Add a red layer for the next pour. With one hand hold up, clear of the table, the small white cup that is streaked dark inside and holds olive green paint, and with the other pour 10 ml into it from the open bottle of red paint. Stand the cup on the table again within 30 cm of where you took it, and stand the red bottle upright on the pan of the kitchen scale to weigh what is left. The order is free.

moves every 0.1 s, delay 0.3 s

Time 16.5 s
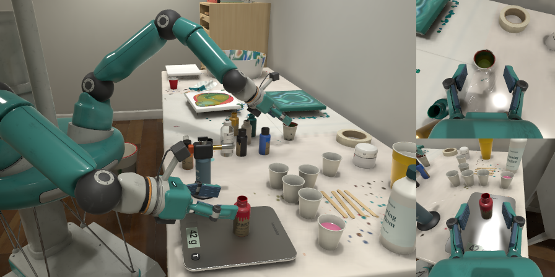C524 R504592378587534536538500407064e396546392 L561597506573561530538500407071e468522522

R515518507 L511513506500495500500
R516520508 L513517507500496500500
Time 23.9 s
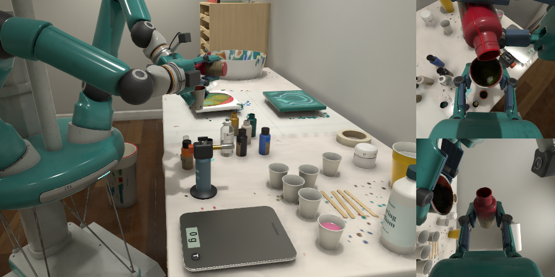C524 R501542450568498573496400502034e394518417 L491561453562562452439501421047e427495540

hold
hold
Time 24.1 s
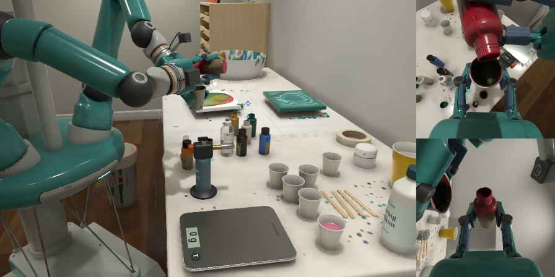C524 R501542450568495573487401505034e394518416 L491561453562562452439501421047e427495540

R499498501
hold
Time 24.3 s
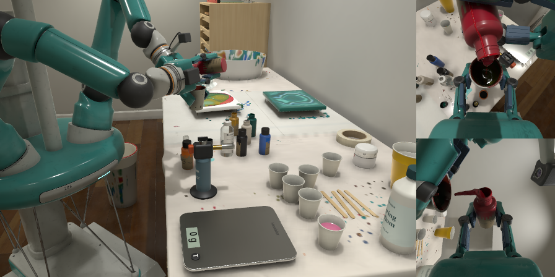C524 R501541450568494573484401506034e394518416 L491561453562562452439501421047e427495540

hold
hold
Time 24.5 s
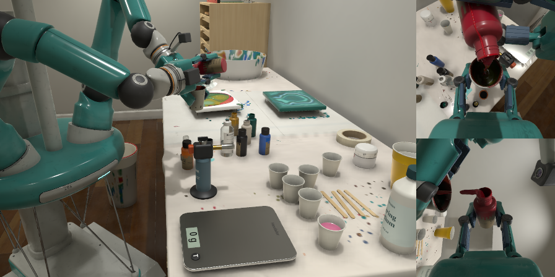C524 R501541450568494573484401506034e395518416 L491561453562562452439501421047e427495540

hold
hold
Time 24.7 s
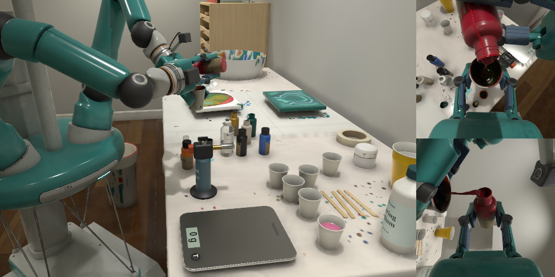C524 R500541450568494573484401506034e394518416 L491561453562562452439501421047e427495540

hold
hold
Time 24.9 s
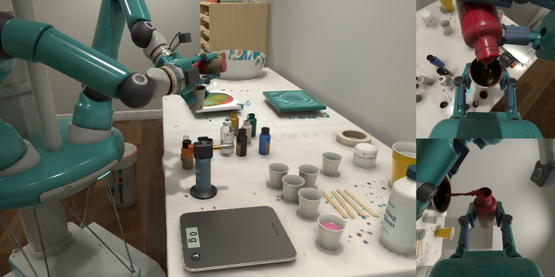C524 R500541450568494573484401506034e394518416 L491561453562562452439501421047e427495540

hold
hold
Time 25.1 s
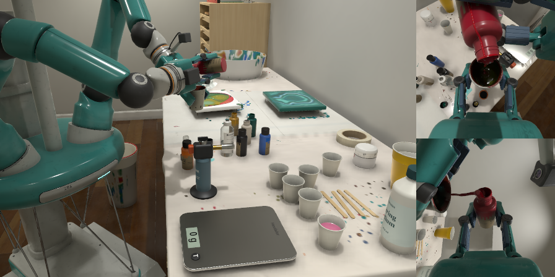C524 R500541450568494573484401506034e394518416 L491561453562562452439501421047e427495540

hold
hold
